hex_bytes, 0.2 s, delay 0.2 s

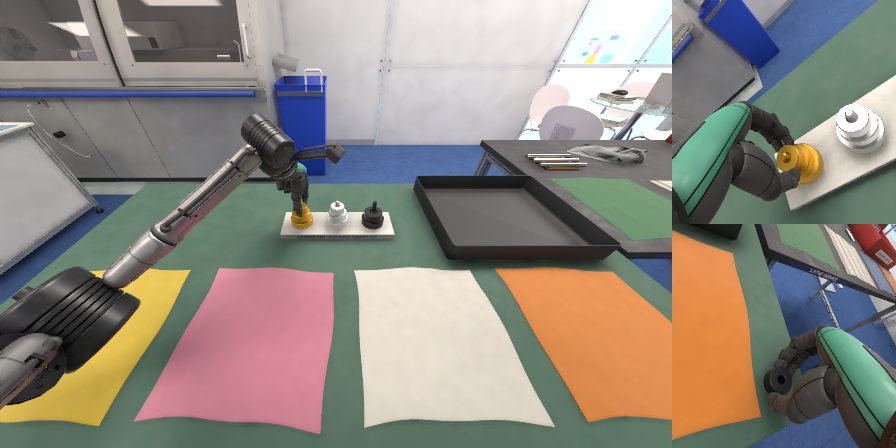R 613 379 74, 1 100 -1, 65 0 76, 26, tips 14 25 124, 23 67 125, 6 66 125, -10 43 56, -22 42 50. L -86 323 440, 0 100 0, 0 0 -100, 26, tips 14 -24 124, 23 -65 125, 6 -66 126, -10 -43 56, -22 -42 51. Base. Head 0 28. Camera 395, 0 66 75, 100 0 0

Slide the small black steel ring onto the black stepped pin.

8028026BC800800800E188008008008008008008008008008008008008008008007F6800800800800800B4D7F986680F8047C58088007C3809800800800800800800800800800800800
